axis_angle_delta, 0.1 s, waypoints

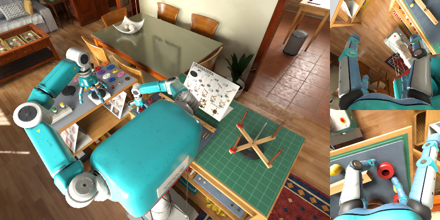R 515 -339 23, 1 0 -100, 50 -87 0, 50, tips 0 -32 123, 95 0 110, 0 31 123, -90 0 114. L 419 -14 491, 0 0 -100, -1 -100 0, 126, tips 0 73 123, 73 0 123, 0 -73 123, -73 0 123. Base. Camera -308 226 1133, 46 -47 -76, -73 -68 -2

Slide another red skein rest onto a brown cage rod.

right rotation: -0.50 0.42 -0.76 0.3; gripper: 4.7; thumb: 0.0 0.3 0.0; index: 0.1 0.0 -0.1; middle: 0.0 -0.3 0.0; ring: -0.5 0.0 -0.4
left position: 0.1 0.1 0.1; ring: 0.0 0.0 0.0
base: 0.0 0.0 0.1
